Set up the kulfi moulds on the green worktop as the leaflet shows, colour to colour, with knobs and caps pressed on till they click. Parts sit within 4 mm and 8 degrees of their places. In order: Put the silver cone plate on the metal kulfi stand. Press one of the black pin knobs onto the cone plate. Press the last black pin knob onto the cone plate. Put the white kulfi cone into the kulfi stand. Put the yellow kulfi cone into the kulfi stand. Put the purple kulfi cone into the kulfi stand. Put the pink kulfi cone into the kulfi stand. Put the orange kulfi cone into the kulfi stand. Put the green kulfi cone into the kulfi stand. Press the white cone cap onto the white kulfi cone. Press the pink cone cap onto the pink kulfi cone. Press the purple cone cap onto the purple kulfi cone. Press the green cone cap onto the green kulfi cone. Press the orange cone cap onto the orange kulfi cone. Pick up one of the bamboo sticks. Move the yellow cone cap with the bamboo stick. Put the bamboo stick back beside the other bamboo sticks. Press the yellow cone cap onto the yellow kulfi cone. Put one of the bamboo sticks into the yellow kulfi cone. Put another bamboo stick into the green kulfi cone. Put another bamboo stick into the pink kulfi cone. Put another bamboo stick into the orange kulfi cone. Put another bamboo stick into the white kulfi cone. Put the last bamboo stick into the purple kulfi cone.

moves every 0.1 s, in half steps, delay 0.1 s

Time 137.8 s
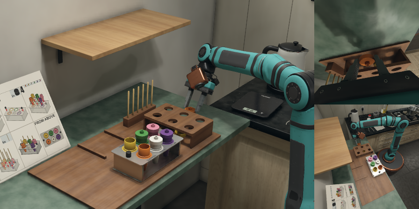C526 R552733720469587461579500439044

R498414383500508500500
R463440357500506500500
R441456348500506500500
R431466347500506500500
R425468348498506502500
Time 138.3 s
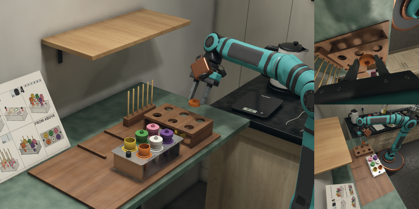C526 R549718697468587463576500435044

R421470348498506502500
R417470349498506502500
R415472349498506502500
R414476351498506502500
R412482351
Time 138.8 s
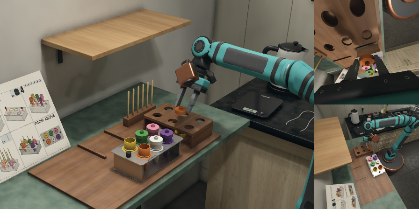C526 R534713668467587464573500432044

R410492352498506502500
R408504352498506502500
R408514354498506502500
R411520360498506502500
R414522367
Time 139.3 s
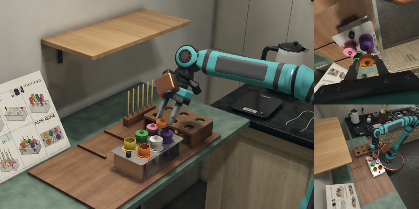C526 R517713639465587466570500429044

R428520388498504502500
R443516412
R465510444
R483504472498502502500
hold
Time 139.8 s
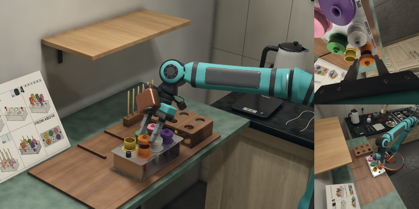C526 R505716620464587466568500427044

hold
hold
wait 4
R504504502
R507510505
R509516507500500502500
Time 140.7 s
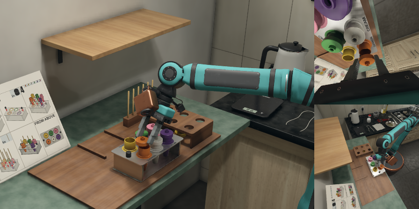C526 R504717619463586466568500427044

R509516509
R509516507
R506514503
R504514502
R502514500
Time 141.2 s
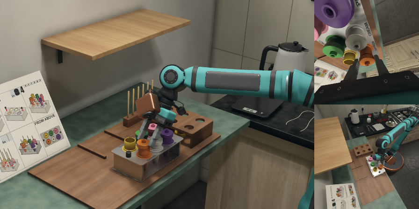C526 R505721621462586466568500427044

R502514500
R502514500
R502510500
hold
hold
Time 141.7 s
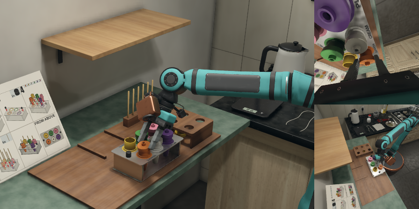C526 R505723621462586465568500427044

hold
R500504498
R500508496
R500512496
R500514496
hold
R498510496
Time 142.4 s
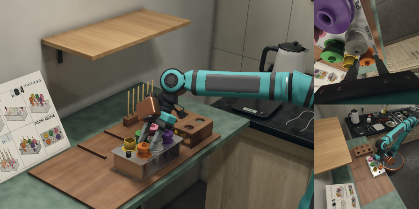C526 R505723621462586465568500427044

R500502496
R500494498
R500492498
hold
hold
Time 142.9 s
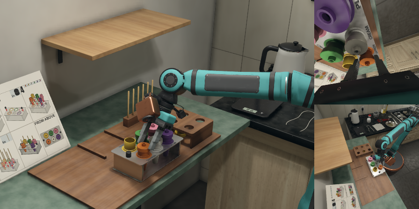C526 R505723621463586466568500427044

hold
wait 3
R504502500
R504506500500500500510
R504506500500500500509
hold
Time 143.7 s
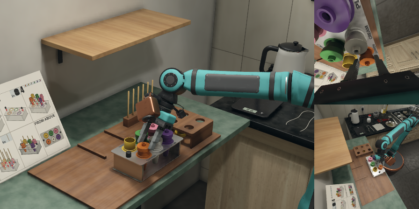C526 R505723621463586466568500427050

hold
hold
hold
R506480501
R509462505
R511450507
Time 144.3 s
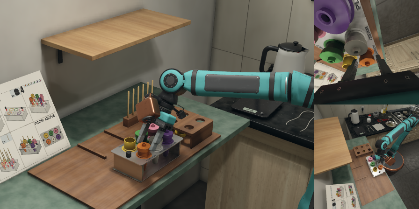C526 R505722621463586466568500427053

R511452509500502502500
R508464517500506502500
R508474531503512506496
R509482561505522507500
R513488593505530511496
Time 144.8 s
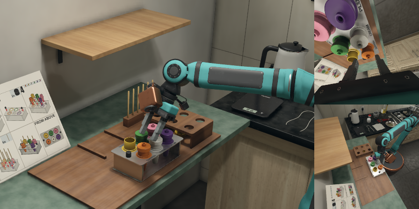C526 R507715625460586468565502424049

R517490625506538515500
R520494649506544519496
R522494663507548523500
R522494667505550526497
R522494669503550528500
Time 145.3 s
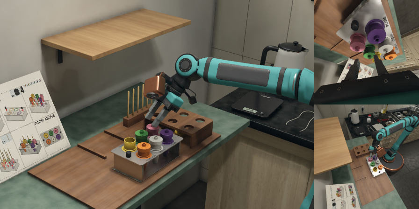C526 R509714654442580485539511409038

R522494669502548530496
R523494671500546532500
R525492670500546534496
R525492670498544534500
R524490668496542537497
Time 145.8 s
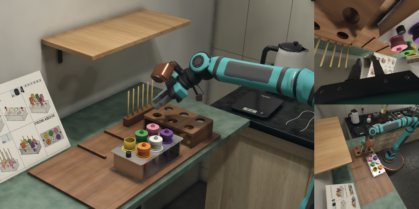C526 R513713687425566504507514401030

R524490668495540539500
R524490668493538541496
R526490662491536541500
R525492654491532539500
R521492628492526535500
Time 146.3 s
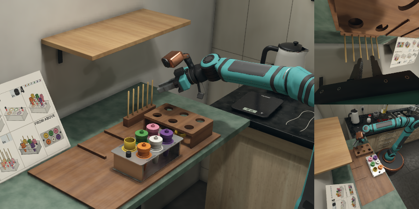C526 R516711716414547519482507402023

R518494601495520527500
R511494561498514518500
hold
R503496510
hold
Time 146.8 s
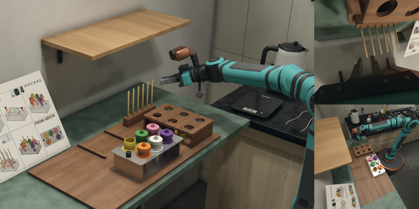C526 R519711732410535527471500404023

R502498500500500500500
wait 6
R500498498
hold
hold
R500498498
hold
hold
R478506505
R457516511
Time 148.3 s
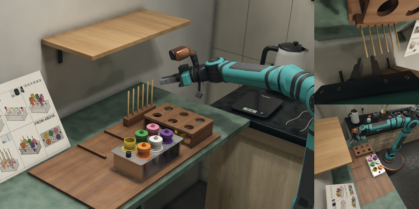C526 R518711732410535528471500404023

R441522515
R445520515
R465510508
hold
hold
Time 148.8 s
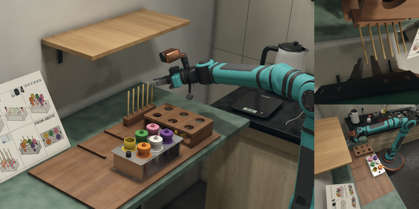C526 R509715735410535528470500404023

hold
hold
R500498498500500500477
hold
hold
hold
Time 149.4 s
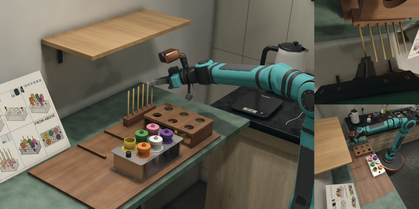C526 R509715735410535528470500404004

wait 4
R502476498
R502456498
R502436498
R502432498
R500436498
